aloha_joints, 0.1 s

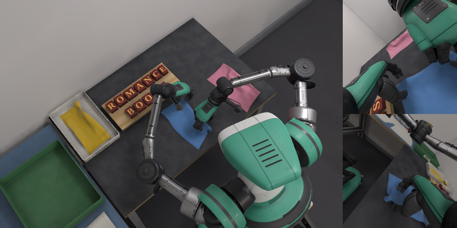R joints 120 53 -90 121 113 -59 -24, 441 -36 45, 0 1 -100, 1 100 1, 40, tips 15 20 124, 24 74 125, 6 74 125, -10 41 66, -21 39 60. L joints 105 21 -71 75 104 -76 -39, 592 -38 47, -1 -1 -100, 2 100 -1, 40, tips 15 -19 124, 24 -74 125, 7 -75 125, -10 -40 66, -21 -39 59. Torso joints 90. Base. Camera -7 464 1520, 36 -25 -90, -64 -77 -4
[1.828, 0.367, -1.242, 1.310, 1.815, -1.321, -0.684, 0.42, 0.015, -0.019, 0.124, 0.024, -0.074, 0.125, 0.007, -0.075, 0.125, -0.010, -0.040, 0.066, -0.021, -0.039, 0.059, 2.090, 0.921, -1.567, 2.113, 1.975, -1.024, -0.424, 0.41, 0.015, 0.020, 0.124, 0.024, 0.074, 0.125, 0.006, 0.074, 0.125, -0.010, 0.041, 0.066, -0.021, 0.039, 0.060, 0.090, 0.000, 0.000, 0.000]

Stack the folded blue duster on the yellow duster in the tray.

[1.819, 0.367, -1.245, 1.313, 1.809, -1.313, -0.686, 0.42, 0.015, -0.019, 0.124, 0.024, -0.074, 0.125, 0.007, -0.075, 0.125, -0.010, -0.040, 0.066, -0.022, -0.039, 0.059, 2.079, 0.921, -1.572, 2.110, 1.966, -1.018, -0.431, 0.41, 0.015, 0.020, 0.124, 0.024, 0.075, 0.125, 0.006, 0.074, 0.125, -0.010, 0.041, 0.065, -0.021, 0.040, 0.060, 0.090, 0.000, 0.000, 0.000]
